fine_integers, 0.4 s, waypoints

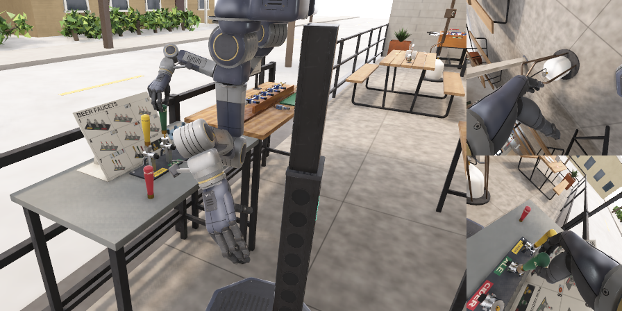R 519 -192 258, 0 0 -100, 10 99 0, 25, tips 15 26 124, 24 66 126, 6 66 125, -10 43 56, -22 42 51. L -28 462 213, -58 -43 -69, 5 -87 49, 96, tips 15 12 123, 21 -106 124, 4 -106 125, -13 -107 122, -28 -104 102. Base. Camera -182 1053 682, 27 -87 -42, -95 -30 3
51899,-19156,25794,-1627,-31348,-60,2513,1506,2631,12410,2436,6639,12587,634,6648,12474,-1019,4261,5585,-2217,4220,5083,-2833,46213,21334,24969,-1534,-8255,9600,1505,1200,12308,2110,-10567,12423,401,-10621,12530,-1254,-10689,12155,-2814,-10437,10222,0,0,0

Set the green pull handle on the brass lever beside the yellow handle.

51808,-19094,25001,-1626,-31353,-58,1039,1812,5365,11452,2159,4958,12070,549,5440,11996,-1066,4212,5644,-2164,4177,5110,-2841,46224,21331,24974,-1533,-8247,9600,1504,1200,12308,2110,-10567,12423,401,-10621,12530,-1255,-10690,12154,-2815,-10437,10222,19,5,-4
